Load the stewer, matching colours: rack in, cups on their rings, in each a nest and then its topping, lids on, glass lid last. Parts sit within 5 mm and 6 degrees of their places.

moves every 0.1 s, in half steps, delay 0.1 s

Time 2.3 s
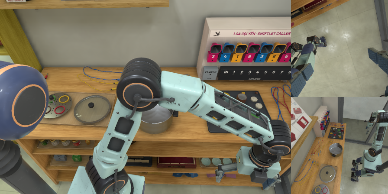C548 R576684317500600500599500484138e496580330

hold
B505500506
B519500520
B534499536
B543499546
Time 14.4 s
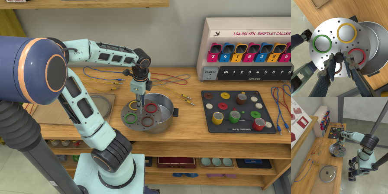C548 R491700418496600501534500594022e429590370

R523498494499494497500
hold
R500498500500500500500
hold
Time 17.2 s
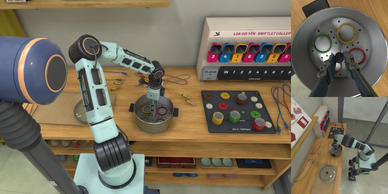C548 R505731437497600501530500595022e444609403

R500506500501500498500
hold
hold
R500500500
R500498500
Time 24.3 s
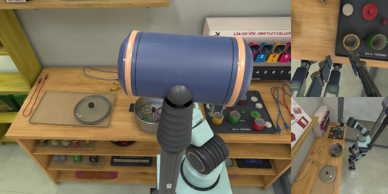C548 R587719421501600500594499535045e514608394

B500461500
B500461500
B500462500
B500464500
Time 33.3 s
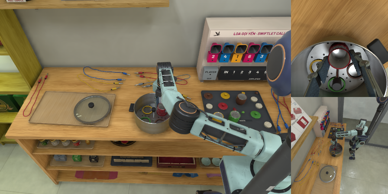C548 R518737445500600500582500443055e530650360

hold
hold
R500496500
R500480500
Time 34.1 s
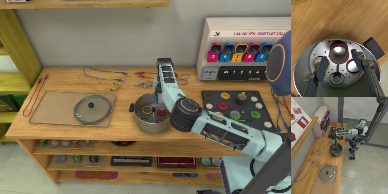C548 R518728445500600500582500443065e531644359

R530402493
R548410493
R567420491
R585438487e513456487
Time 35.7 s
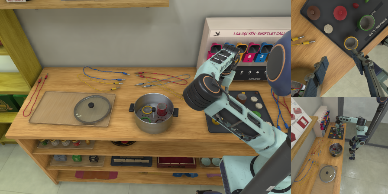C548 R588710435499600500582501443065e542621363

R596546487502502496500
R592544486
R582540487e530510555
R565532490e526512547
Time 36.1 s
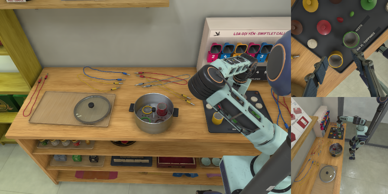C548 R608720432500600500582500443065e548621375

R542522492e519508530
R520508496e509506513
R507502499
hold
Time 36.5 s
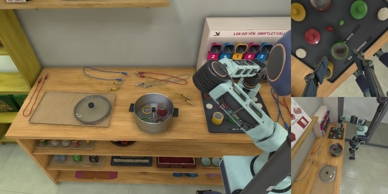C548 R619725430500600500582500442065e552623382

hold
R499514502498500499509
R501530503
R502546501
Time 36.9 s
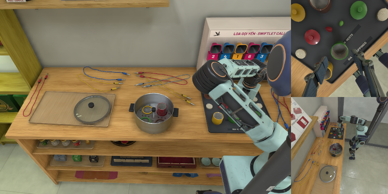C548 R619726430500600500582500442065e552624383

R503550499
R503542499e501524516
R500530500e497520510
R497520501e499512506
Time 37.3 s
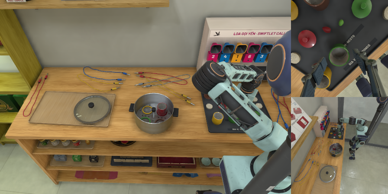C548 R619736430500600499582499442074e553628387

R500514500e500506504
Re501502503
R500502500
hold
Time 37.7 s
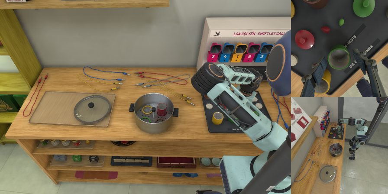C548 R619739430500600499582499442074e552630388

hold
R500500500500500500478
hold
hold
hold
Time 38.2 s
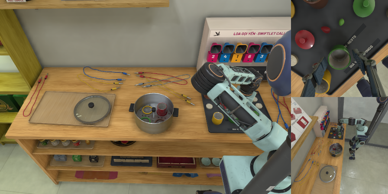C548 R619739430500600500582499442067e552630388

hold
hold
R500488500500500500494
R500468500
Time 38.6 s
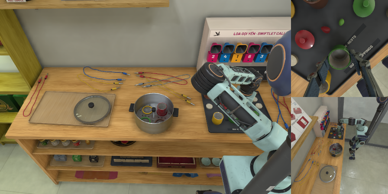C548 R619739430500600500582499442056e552630388

R491442500e493472474
R479418498e486464457
R456414498e478462442
R429422498e470468427
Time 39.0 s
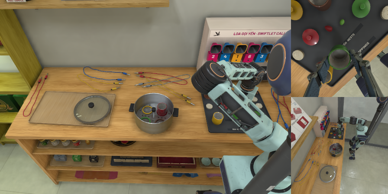C548 R617728430501600500582499442056e551624382

R407442498e462484423
R396462497e462496425
R389476498499500502500e463504430
R387486497e468510435
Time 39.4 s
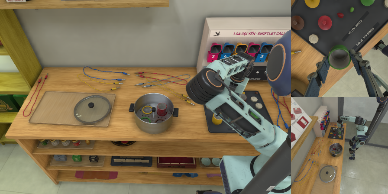C548 R599714430501600500582499442056e543620365

R387492497e471512441
R385492498e476512445
R386494499e481512453
R387496497e482516455
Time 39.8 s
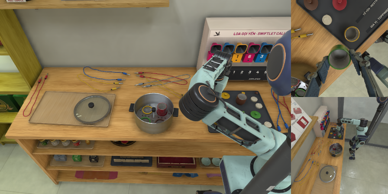C548 R575712429501600500582499442056e537623352

R387496497e485518463
R387496497e487518469
R386498499e487518476
R385500498e488518483
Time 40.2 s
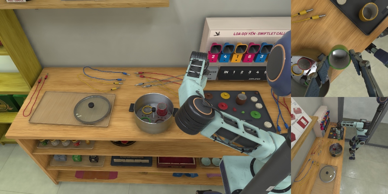C548 R550711429502600500582498442056e533627343

R386500496e490520488
R389500498e491520496
R389500498e492522503
R386500499e493522510
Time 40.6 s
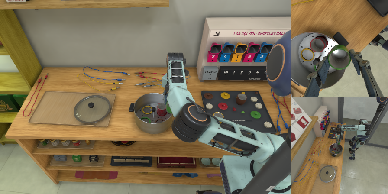C548 R526711428502600500582498442056e530632341

R389500498e495522515
R395498499e496522522
R411498498e497520523
R436500499
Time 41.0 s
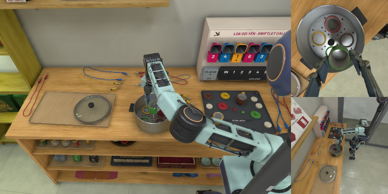C548 R501711427502600499582498442056e529637344

R462500501
hold
hold
hold
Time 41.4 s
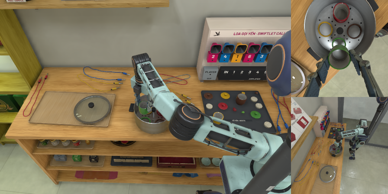C548 R492711427501600500582499442056e529640347

hold
R499516502
R501536503
R501560503
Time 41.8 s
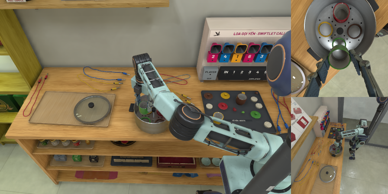C548 R492712427501600500582499442056e529640347

R502574501e489538499
R501578503e490544497
R499568502
R500550500
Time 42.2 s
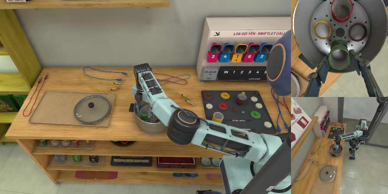C548 R492727427501600499582499442056e527647347

R500532500
R500522500
R500518500500498500500
R500510500
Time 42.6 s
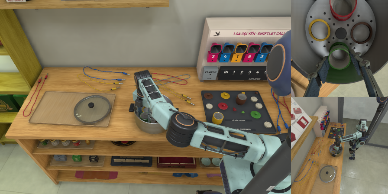C548 R492736427501600500581499442056e526651348

hold
hold
R500500500500500500510
hold
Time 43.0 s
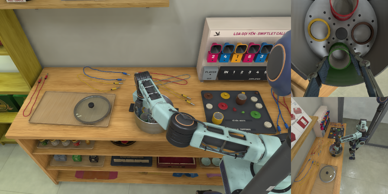C548 R492737427501600499582499443056e526651348

hold
hold
R500490500
R500472500
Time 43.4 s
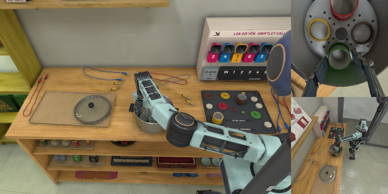C548 R492737427501600499582499443066e526651348

R504446500500498500500e503478495
R509420500500492500500e506462492
R523408498500484500500e510448489
R545408500500480500500e512442486
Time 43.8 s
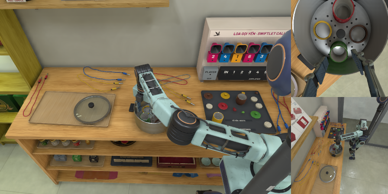C548 R494724427500600500584500446066e527646347

R569426501500480500500e512446481
R589454500498480499500e513454479
R603480500498480499500e512464481
R607498500499480497500e510470485
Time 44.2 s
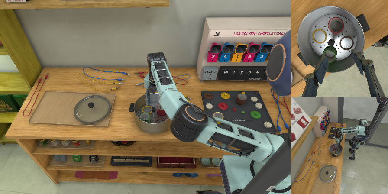C548 R510710428500600500592500460066e530634343

R607508500501478498500e509474491
R609514501501478498500e509478500
R608516503499480497500e510480507
R608518503499480497500e511482514
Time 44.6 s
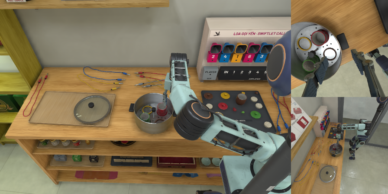C548 R533712428499600500597501475066e532628341

R605520501501480498500e511482519
R606524499501480498500e513484524
R606524499499478497500e513484531
R606524502499478497500e515488541
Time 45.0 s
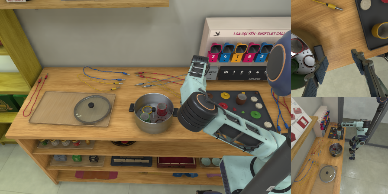C548 R556716428499600500600501490066e535623345

R604524503501480498500e518488545
R605526501501480498500e521488548
R603524500501480498500e522490554
R598522500499480497500e526490555
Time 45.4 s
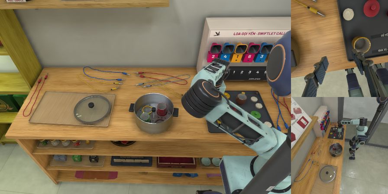C548 R579722428499600500600501506066e539620355

R580518500499484497500e523494547
R558514500501488498500e516500535
R534508499
R513504500501498498500
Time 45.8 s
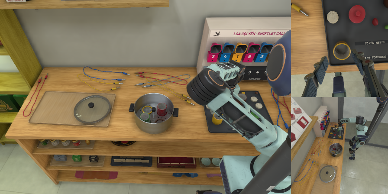C548 R595725428499600500599501517066e544619365

R502500501
hold
hold
R499514502500500500509
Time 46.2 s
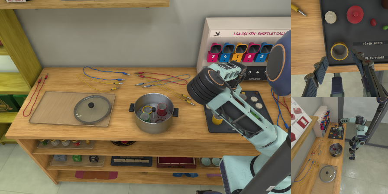C548 R595726428500600500598500517066e545619366

R499530502
R500544500
R500550500e495528520
R500542500
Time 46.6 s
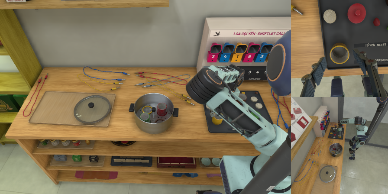C548 R595733428500600500598500517075e544621369

R500530500
R500520500
R500514500
R500508500
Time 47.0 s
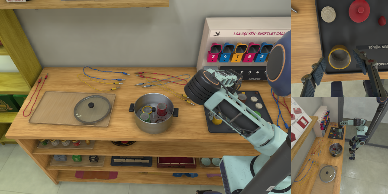C548 R595739428500600500598500517075e544625372

hold
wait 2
R500498500500500500478
hold
hold
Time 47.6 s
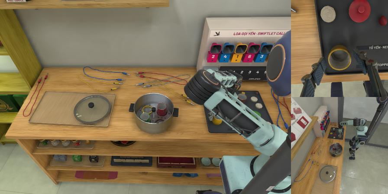C548 R595740428500600500598500517075e544625372

hold
hold
R500502500500500500495
hold
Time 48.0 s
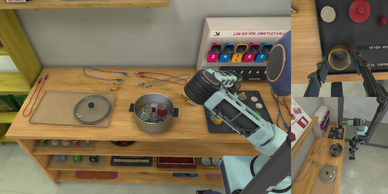C548 R595739428500600500598500517055e544625372

hold
R496492500
R490474502
R472456506e492484471
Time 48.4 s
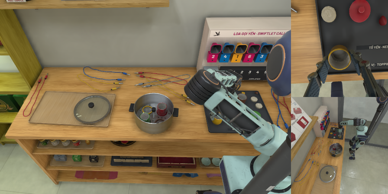C548 R595738428500600500598500517055e544625372

R447446512500498500500e486484457
R425444516500496500500e485486450
R415446518500494500500e486490453
R411448518500494500500e487494458
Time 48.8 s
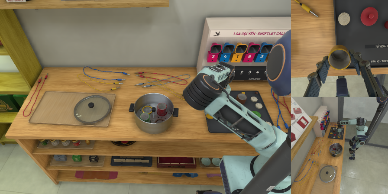C548 R582727431500600500598500519055e541621363

R405452520499494502500e490496466
R403456521499496502500e493500474
R402458522499496502500e492502480
R403464521499494502500e491506487
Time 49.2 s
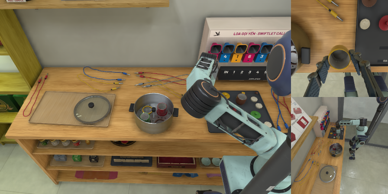C548 R562717435501600500597499523055e539621355

R400470522501494503500e492510494
R397476522502494501500e494514499
R397480522502494501500e493518505
R397486522501494503500e493522514
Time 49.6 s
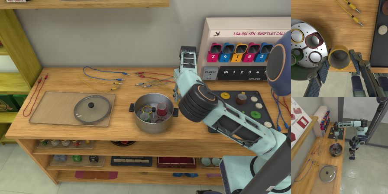C548 R540710440501600500596499527055e537623353

R397492522501496503500e493526523
R395498522499496502500e495532529
R394504523501494503500e497534537
R399508523501494503500e499538542
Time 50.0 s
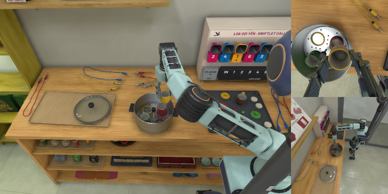C548 R518709444501600499595499530055e535630358

R404510522501494503500e504540547
R420510518
R442508513501498503500
R469504509501498503500
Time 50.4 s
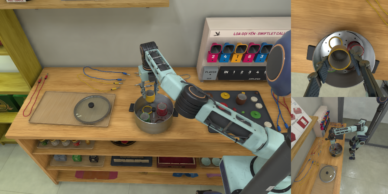C548 R499711448501600500594499534055e536638368

R487502504
hold
hold
hold
R500516500
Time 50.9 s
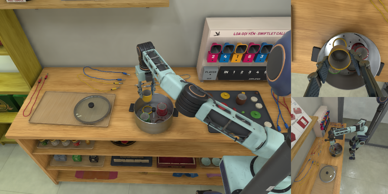C548 R496712449500600500594500534055e537640371

R500536500
R499560502
R501572503e489536499
R502576501e488540496
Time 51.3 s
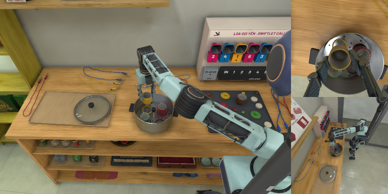C548 R496719449500600500594500534055e536643371

R500568500
R500548500
R502532501
R502522501
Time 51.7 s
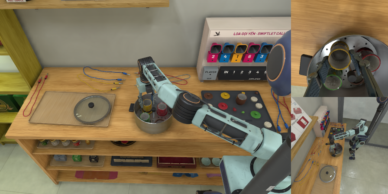C548 R496733449500600500594500534055e534650371

R500516500
R500510500
hold
hold
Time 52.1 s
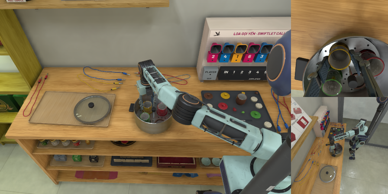C548 R496737449500600500594500534055e534652371

hold
R498500499500500500510
hold
R500500500
hold
